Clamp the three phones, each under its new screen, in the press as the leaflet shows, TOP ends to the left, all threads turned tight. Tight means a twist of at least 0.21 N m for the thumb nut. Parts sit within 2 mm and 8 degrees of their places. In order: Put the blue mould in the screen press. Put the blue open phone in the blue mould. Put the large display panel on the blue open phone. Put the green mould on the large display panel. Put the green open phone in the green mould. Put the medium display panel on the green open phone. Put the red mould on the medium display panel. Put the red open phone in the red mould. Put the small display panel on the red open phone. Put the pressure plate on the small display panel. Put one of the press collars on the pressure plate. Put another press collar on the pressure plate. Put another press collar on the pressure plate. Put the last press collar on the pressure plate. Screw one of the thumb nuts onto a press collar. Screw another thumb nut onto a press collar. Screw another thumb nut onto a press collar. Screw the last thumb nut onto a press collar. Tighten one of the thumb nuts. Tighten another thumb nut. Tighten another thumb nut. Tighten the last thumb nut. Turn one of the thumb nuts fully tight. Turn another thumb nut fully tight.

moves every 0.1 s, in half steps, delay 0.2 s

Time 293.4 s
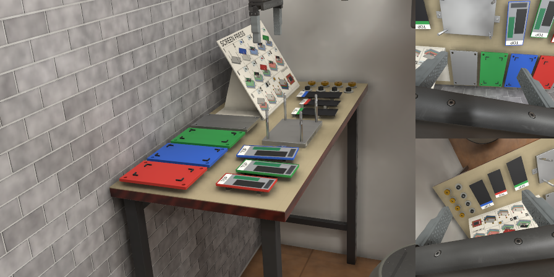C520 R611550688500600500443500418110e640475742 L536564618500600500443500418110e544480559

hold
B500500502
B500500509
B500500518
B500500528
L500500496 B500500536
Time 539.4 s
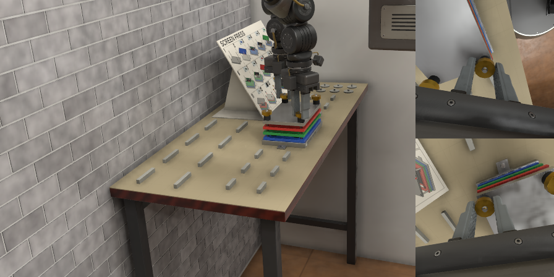C520 R550618653500600500577500436027e590524690 L555618603500600500538500408029e513509582

R498500499500612500500e500510500 L502500501500612500500e511484510
R498500499500596500500 L502500501500596500500
R498500499500558500500 L500500500500558500500
R500500500500524500500 L500500500500524500500
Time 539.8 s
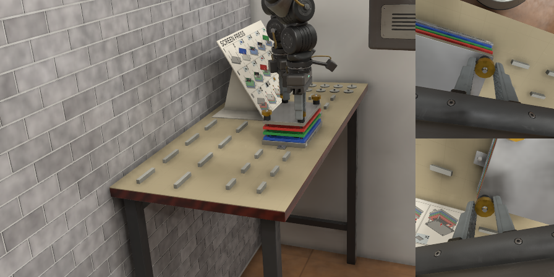C520 R550618652500600500502500400027e591525690 L555618603500600500455500410029e515506583

hold
hold
R500500500500462500513 L500500500500462500511
R500500500500424500500e496482498 L500500500500424500500
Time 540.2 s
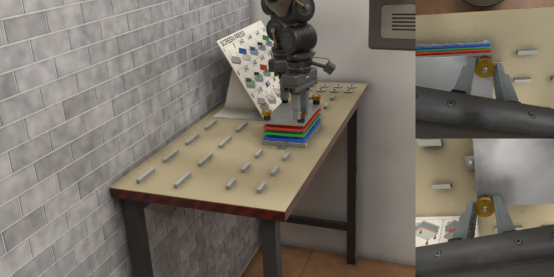C520 R550618652500600500476500403027e591527691 L555618603500600500434500425029e515505584

R500500500500396500500 L500500500500396500500
R498500499500382500500e492472494 L500500500500382500500e494512495
R500500500500378500500 L500500500500376500500
R500500500500376500500 L501500498500376500500
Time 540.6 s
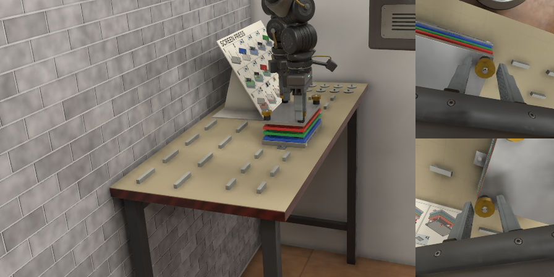C520 R550618652500600500521500402040e590524690 L555618603500600500473500404040e514507583

R502500501500374500500e491472491 L501500498500376500500e489516490
R500500500500374500500 L500500500500376500500
R500500500500376500500e490468488 L500500500500376500500e494510495
R500500500500376500500 L500500500500376500500
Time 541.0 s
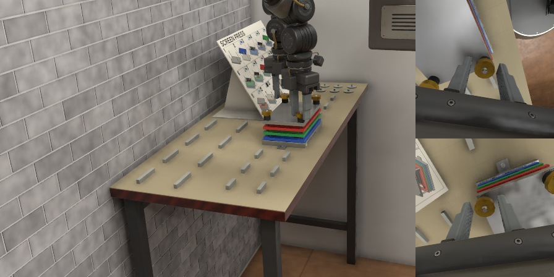C520 R550618652500600500589500455040e588519688 L555618603500600500558500419040e512510581

R500498500500376500500 L500500500500374500500
R500498500500376500500e492472489 L500500500500376500500
R500498500500376500500 L501500498500376500500
R500500500500376500500e495484493 L500500500500376500500e500510496
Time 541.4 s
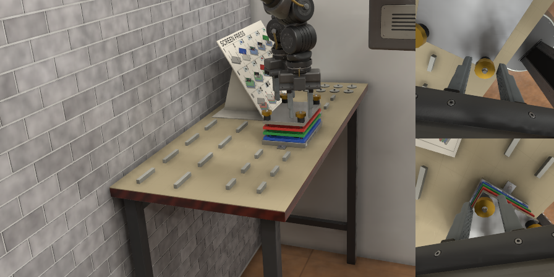C520 R550618652500600500591500541040e586513686 L555618603500600500600500494040e511513580

R500500500500376500500 L500500500499376502500
R500500500500374500500e500500500 L500500500499374502500
R500500500500376500500 L502500501500376500500
R500500500498376499500e503504504 L500500500500376500500
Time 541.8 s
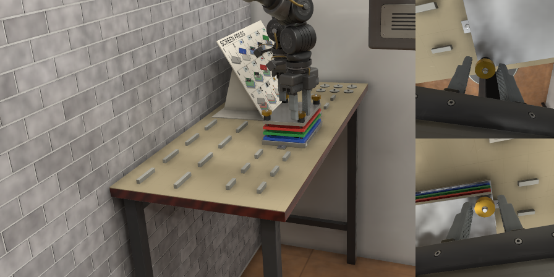C520 R550618652500600501525499597040e585508684 L554618603500600500567500574040e510516578

R500500500500376500500 L500500500500374500500
R501500498500376500500e503504504 L501500498500374500500e497514494
R501500498500374500500e503504504 L500500500500376500500
R500500500500376500500e503504504 L500498500500376500500
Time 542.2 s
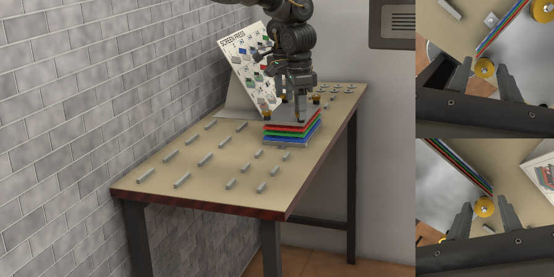C520 R550618653500600500441500581040e585508684 L555618603500600500484500599040e509520577

R500500500500376500500e500498500 L500500500500376500500
R500498500500378500500e500498500 L502500501500378500500
R500500500500390500500 L501500498498390499500
R500500500500410500483 L500500500500410500483
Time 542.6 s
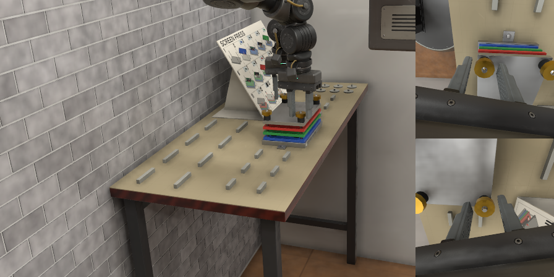C520 R550618652500600500400500503040e585509684 L555618603500600500413500549040e508522575

R500500500500476500500 L500500500500476500500
R500500500500544500500 L500500500500544500500e501492503
R500500500500590500500 L500500500500588500500
R500500500500606500500 L500500500500606500500
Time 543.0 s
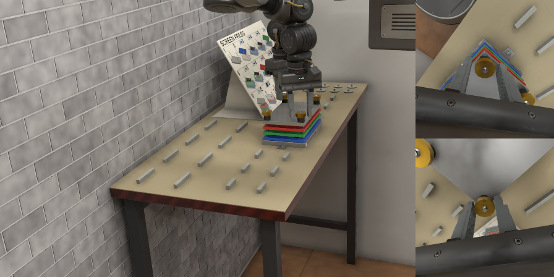C520 R550618652500600500414500450029e585507683 L555618603500600500400500496032e507525575

R500500500500612500491 L500500500500612500500e502484505
R500500500500612500500 L500500500500612500500
R500500500500614500500 L500500500500614500500
R500500500500614500500 L500500500500614500493
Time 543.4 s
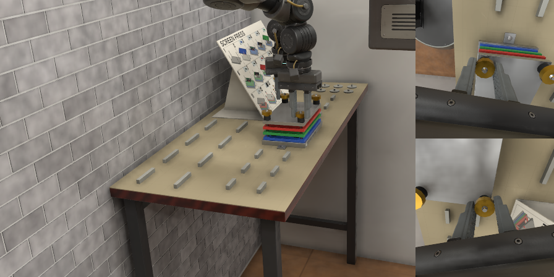C520 R550618652500600500402500517029e586512686 L555618603500600500421500561028e508522576

R500500500500614500500 L500500500500614500504e503484506
R500500500499614502500 L500500500500614500500
R500500500499614502500 L500500500502614501500
R500500500500614500500 L500500500502614501500e504482509
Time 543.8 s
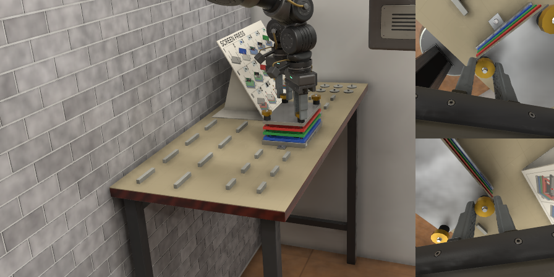C520 R550618652500600500444500583029e588518688 L555618603500600500489501599028e509520577

R500500500500614500500e506518505 L500500500500614500500
R500500500500614500500 L500500500500616500500
R500500500500614500500e502506501 L499500502500616500500
R500500500500616500500e500502500 L499500502500614500500
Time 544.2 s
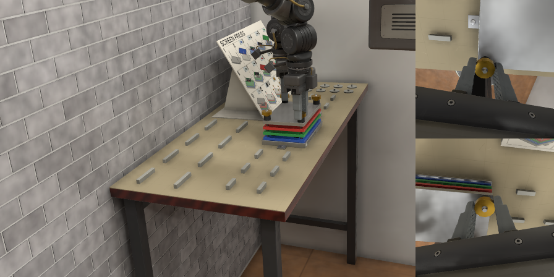C520 R550618652500600500521500598029e590523690 L555618603500600500564500577027e510516579

R500500500500616500500 L499500502500614500500
R500500500500612500500e500500500 L499500502500612500500
R500500500500602500500 L499500502500604500500
R500500500500588500500e500502500 L499500502500588500500
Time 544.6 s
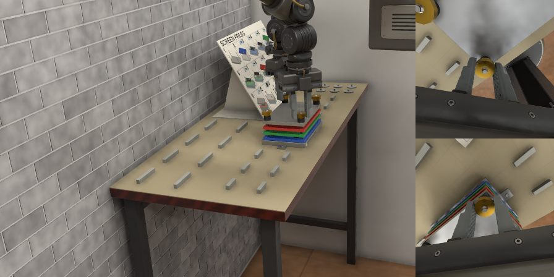C520 R550618652500600500586500551029e590525690 L555618603500600500600500506027e511514580

R500500500500554500500 L500500500501552498500
hold
L502500501500504500500
hold
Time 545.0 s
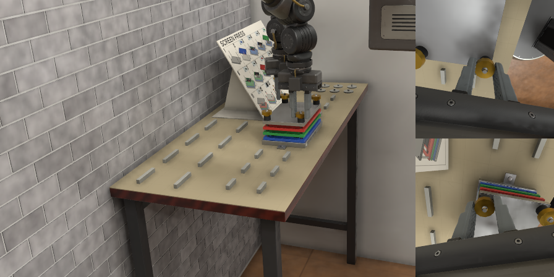C520 R550618652500600500600500495029e590525690 L555618603500600500586500449027e512512581

hold
R500500500500516500500 L502500501500516500500
R500500500500530500500e500494500 L502500501500530500500
R500500500500536500500e498486499 L502500501500536500500
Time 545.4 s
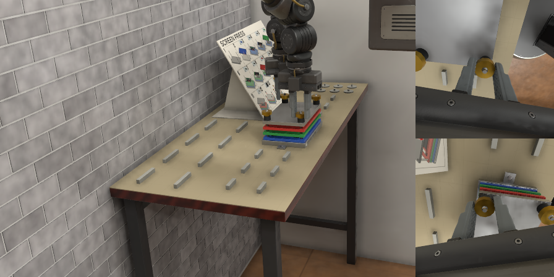C520 R550618652500600500600500494029e590525690 L555618603500600500586500448027e512512581

R500500500500536500500 L502500501500538500500
R500500500500538500500 L502500501501538498500
R500500500500498500500 L500500500500496500500
hold
